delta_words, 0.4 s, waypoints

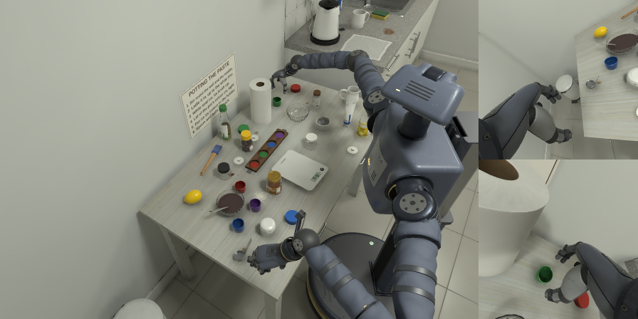R 137 1090 1521, 0 100 -1, -71 0 70, 66, tips 14 6 125, 24 87 125, 6 87 125, -10 40 66, -22 39 60. L 21 1007 474, 0 100 0, 98 0 -17, 66, tips 15 -6 125, 24 -88 126, 7 -87 125, -10 -40 66, -21 -40 59. Base. Camera 1957, -5 73 68, 100 7 0

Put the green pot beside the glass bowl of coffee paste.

R left 7 down 32 away 18 cw 1 open 1t500500500i500501500m500500500r500500500l500500499 L right 0 open 1t500501500i500500500m500500500r500500500l499500499 B500500500
